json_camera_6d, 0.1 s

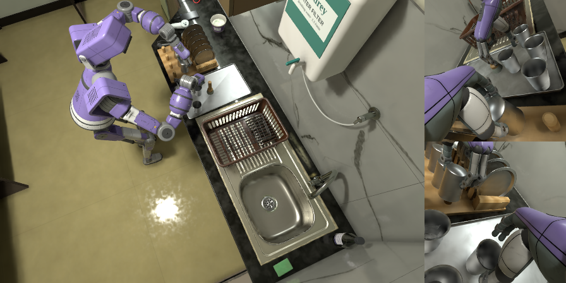R -90 -340 1577, 2 35 94, 45 -84 30, 68, tips 15 5 124, 24 88 125, 7 88 126, -10 40 66. L -178 -495 1619, 4 34 94, -80 -56 24, 40, tips 16 -17 125, 24 -73 125, 6 -71 125, -10 -43 55. Base. Camera 2293, -2 -35 -94
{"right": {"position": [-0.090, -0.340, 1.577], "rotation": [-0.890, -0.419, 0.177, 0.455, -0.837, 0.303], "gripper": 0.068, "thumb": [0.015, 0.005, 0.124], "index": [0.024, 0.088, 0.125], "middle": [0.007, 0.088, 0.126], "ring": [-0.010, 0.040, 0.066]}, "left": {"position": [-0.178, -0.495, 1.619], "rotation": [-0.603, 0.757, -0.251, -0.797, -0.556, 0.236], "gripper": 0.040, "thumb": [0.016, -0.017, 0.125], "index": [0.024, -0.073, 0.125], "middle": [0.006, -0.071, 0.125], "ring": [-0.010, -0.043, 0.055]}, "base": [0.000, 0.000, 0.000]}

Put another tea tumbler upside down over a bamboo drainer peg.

{"right": {"position": [-0.090, -0.333, 1.594], "rotation": [-0.890, -0.419, 0.178, 0.455, -0.838, 0.301], "gripper": 0.068, "thumb": [0.015, 0.005, 0.124], "index": [0.024, 0.088, 0.125], "middle": [0.007, 0.088, 0.126], "ring": [-0.010, 0.040, 0.066]}, "left": {"position": [-0.177, -0.487, 1.640], "rotation": [-0.603, 0.757, -0.250, -0.797, -0.556, 0.238], "gripper": 0.025, "thumb": [0.016, -0.032, 0.122], "index": [0.023, -0.065, 0.124], "middle": [0.006, -0.065, 0.124], "ring": [-0.010, -0.043, 0.055]}, "base": [0.000, 0.000, 0.000]}
